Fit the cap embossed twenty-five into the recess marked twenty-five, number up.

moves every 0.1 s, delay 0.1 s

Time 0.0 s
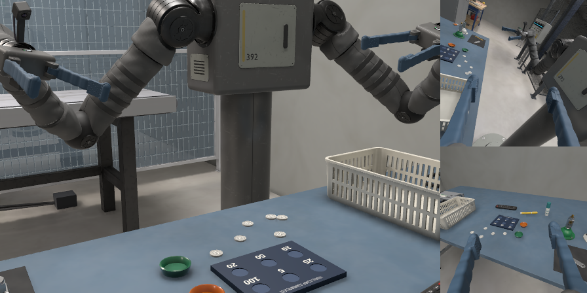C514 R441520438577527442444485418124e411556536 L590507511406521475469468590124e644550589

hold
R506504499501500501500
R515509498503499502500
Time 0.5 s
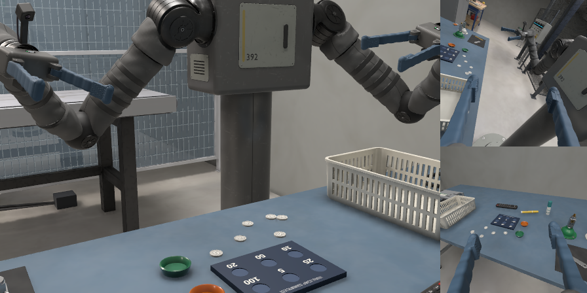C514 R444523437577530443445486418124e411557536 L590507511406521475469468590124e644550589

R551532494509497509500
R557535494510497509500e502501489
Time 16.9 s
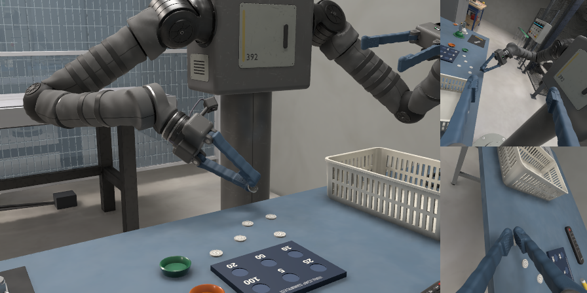C514 R519565454580555478530430435002e399539514 L590507511406521475469468590124e644550588

R522484431511522498500e540521451
R523489429511522499500e544520452
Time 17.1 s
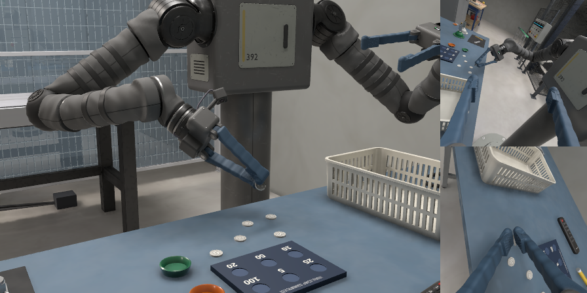C514 R522562444578556473522435428002e405542506 L590508511406521475469468590124e645550588

R523494428511522499500
R524499428511522499500
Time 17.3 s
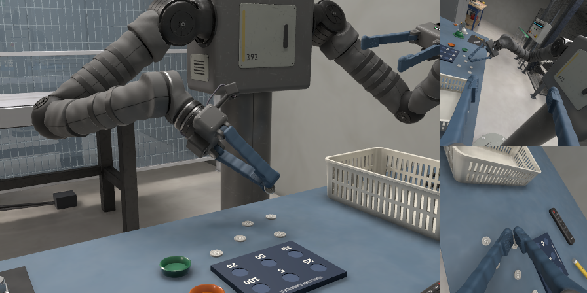C514 R525560433575557467512439422002e412545498 L590508511406521475469468590124e645550588

R524505428511522498500
R523510429511522498500
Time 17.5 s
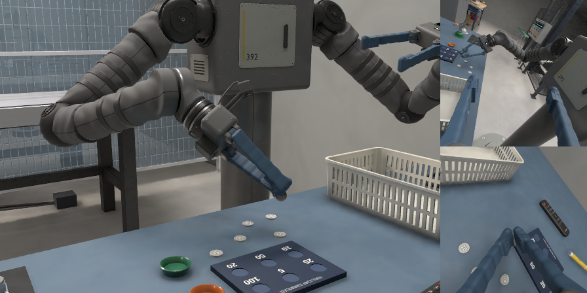C514 R529560421571559462502444417002e420547491 L590508511406521475469468590124e645550588

R522518432511522498500e558516470
R520526437511522499500e557516476
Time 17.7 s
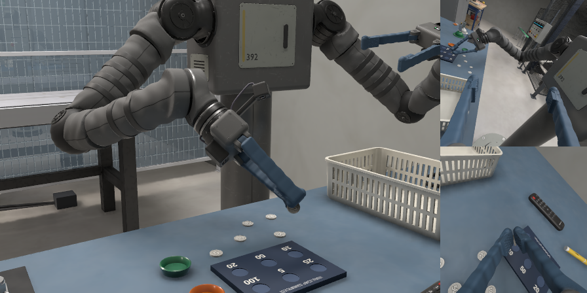C514 R532561410568561458492450414002e429549486 L590508511406521475469468590124e645550588

R516529453509518499500
R510527471506514500500
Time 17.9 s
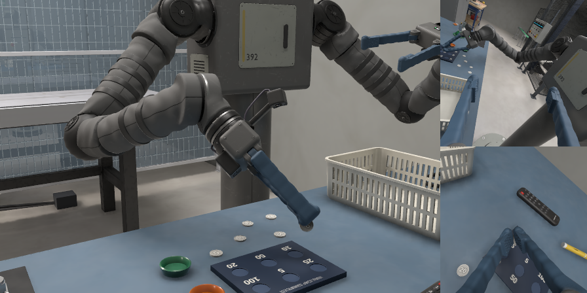C514 R535565400563563455481455412002e437551482 L590508511406521475469468590124e644550589

R505520486
hold
